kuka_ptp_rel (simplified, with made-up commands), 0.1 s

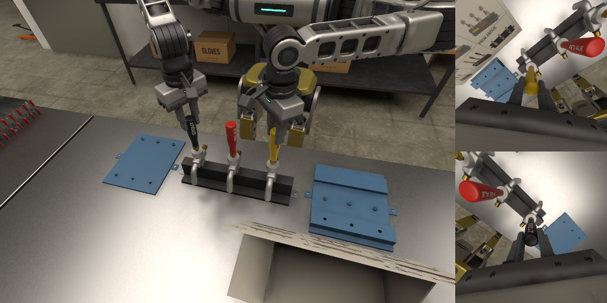R joints 124 16 -131 83 -51 69 164, 495 -97 1085, 0 0 -100, 89 -45 0, 26. L joints 103 32 -96 92 -79 90 -164, 469 123 1085, 0 0 -100, -69 -72 0, 26. Torso joints 479. Base. Camera 896 223 1498, -60 -33 -73, -40 91 -8

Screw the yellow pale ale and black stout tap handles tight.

R: PTP_REL {A1 -0.04, A2 -0.02, A3 0.00, A4 -0.07, A5 0.01, A6 0.03, A7 -0.04}
R: GRIP(40.6)
L: PTP_REL {A1 -0.01, A2 -0.02, A3 -0.01, A4 -0.07, A5 0.01, A6 0.00, A7 -0.04}
L: GRIP(40.5)
